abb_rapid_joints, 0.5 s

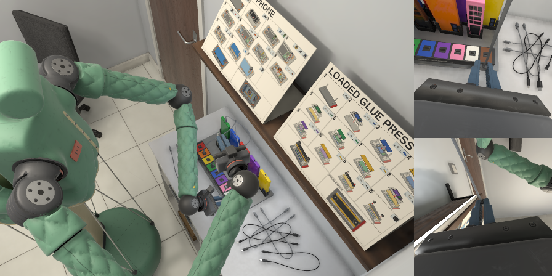R joints 54 45 -48 114 132 -57 125, 658 -40 582, -25 95 -19, -97 -25 -1, 6. L joints 55 17 -101 102 5 -101 111, 663 -69 101, 72 28 -63, 33 -94 -5, 15. Torso joints 916. Base. Camera 577 -700 1625, 3 54 -84, 100 -9 -3
T_ROB_R: MoveAbsJ [54.1,44.8,-48.4,114.3,131.6,-57.4,124.8], vmax, fine, tool0;
T_ROB_R: g_MoveTo 5.8;
T_ROB_L: MoveAbsJ [54.9,16.5,-100.9,102.2,5.4,-101.0,110.7], vmax, fine, tool0;
T_ROB_L: g_MoveTo 14.8;
Set_torso [916.0];
Set_base [0.0,0.0,0.0];

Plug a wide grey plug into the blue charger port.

T_ROB_R: MoveAbsJ [58.0,39.4,-59.4,113.8,109.7,-51.8,124.9], vmax, fine, tool0;
T_ROB_R: g_MoveTo 0.0;
T_ROB_L: MoveAbsJ [59.7,23.2,-97.2,116.1,9.7,-104.7,109.5], vmax, fine, tool0;
T_ROB_L: g_MoveTo 0.0;
Set_torso [915.0];
Set_base [0.0,-0.1,0.0];
